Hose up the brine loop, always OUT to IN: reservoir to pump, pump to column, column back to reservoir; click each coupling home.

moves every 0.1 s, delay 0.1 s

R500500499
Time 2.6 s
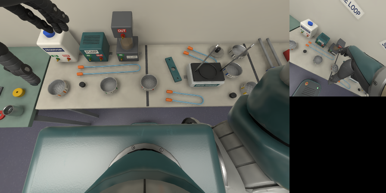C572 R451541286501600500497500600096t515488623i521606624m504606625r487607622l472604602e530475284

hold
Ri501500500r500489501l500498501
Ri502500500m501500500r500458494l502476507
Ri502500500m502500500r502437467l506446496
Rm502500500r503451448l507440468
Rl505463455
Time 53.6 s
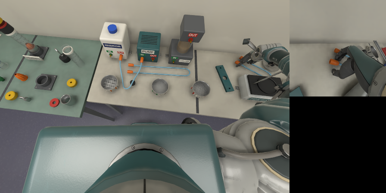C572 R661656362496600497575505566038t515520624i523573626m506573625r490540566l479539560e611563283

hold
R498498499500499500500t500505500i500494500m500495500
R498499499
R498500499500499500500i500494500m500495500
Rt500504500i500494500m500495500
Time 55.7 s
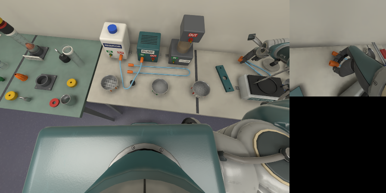C572 R661649362495600497574506567014t515530624i524558626m506559625r490540559l479540553e613559281

R501439501508509507500
R503436502510511509500t502519494i498489496r499501498l500501499
R503436504512512510500t502521494i498487496m500491496
R501436502513513511500t502523492i497486495m500490495l500501499
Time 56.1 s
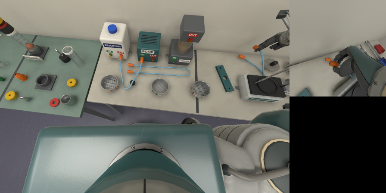C572 R662621365485598512582506557014t515530624i524558626m506559625r490542557l478541552e618549271

R497437498512514512500t502521493i497487495r500502499
R491439491509513513500t502519494i497488496m499491496
R483442483506512516500t502522493i497487495m499490496
R476449474502510518500t503524492i497486495m499489495
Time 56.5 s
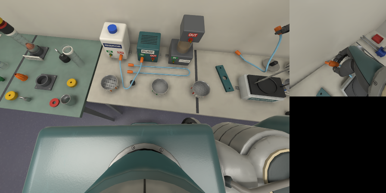C572 R661597365473592530590513542013t515530624i525557626m507559625r490543556l478542551e622545260

R469457467498507520500t503525491
R464465462496504522500
R462472459494502523500
R460478457493500523500
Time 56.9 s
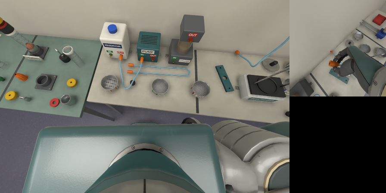C572 R646576350449579533585542530013t515530624i525557626m507559625r490543556l478542551e624546249

R459482456493499524500
R458483455493499524500
R458484455494499524500e498516478
R458484455495499524500e497521476
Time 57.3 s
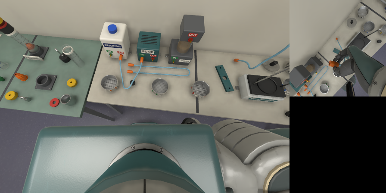C572 R629567330425561527566571524013t515530624i525557626m507559625r490543556l478542551e624550238

R458484455495499525500
R455486456495499524500
R452488459496499522500
R447491466496498520500e491521474
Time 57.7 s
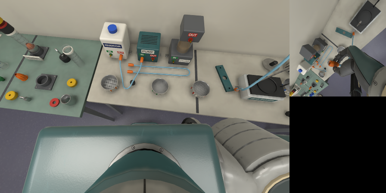C572 R610559311409533524538591518013t515530624i525557626m507559625r490543556l478542551e622559226

R443495474496498516500e491519479
R439500484495498511500e493512485
R436505493494497506500e497503492
R435510503494496501500e502496503
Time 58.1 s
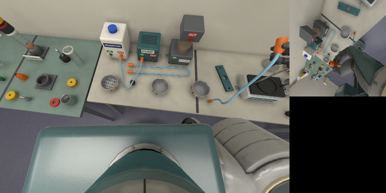C572 R585557301404517521520597512013t515530624i525557626m507559625r490543556l478542551e619566217

R437514512493496497500e508487515
R439517518493496494500e511478528
R439518520493496492500e512472540
R439518521493496491500e511466550
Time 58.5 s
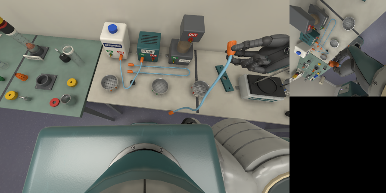C572 R559564306404524514525597504013t515530624i525557626m507559625r490543556l478542551e621562223

R439519522492496491500e507463562
R439520522492496491500
R439521521493496490500
R442524522493497487500
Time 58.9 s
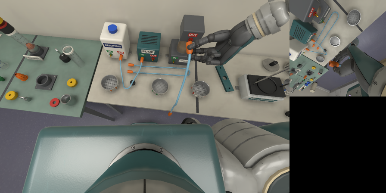C572 R534572314408539505539592496013t515530624i525557626m507559625r490543556l478542551e624546249

R447530523494499483500e466464584
R456538523495501479500e456469579
R467545522497503474500e447475573
R478549521499505470500e442481565
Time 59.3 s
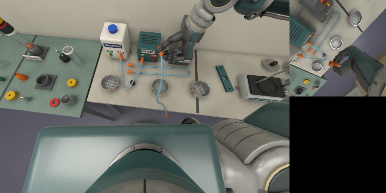C572 R515588323423564500563577489013t515530624i525557626m507559625r490543556l478542551e610530284

R487549519500506469500e436488557
R491549518500507469500
R492550518499507469500
R492552519499507470500
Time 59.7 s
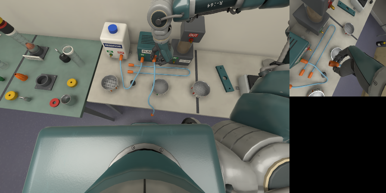C572 R511610332460591505590540482013t515530624i525557626m507559625r490543556l478542551e583525310

R492555519498506471500
R493555516498504477500e444548521
R496552512499503486500e469559511
R500544508500502493500
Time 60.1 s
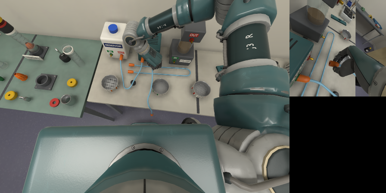C572 R510634340497600504597504474013t515530624i525557626m507559625r490543556l478542551e553538323

R501532504
R499519502
Rt502522493i496487495m499489495
Rt502519495i496489496m499491496
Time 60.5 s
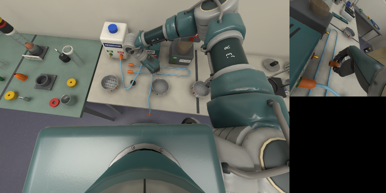C572 R510646342501600504596500473013t515530624i525557626m507559625r490543556l478542551e547552324

hold
hold
R499500499i498488496
hold
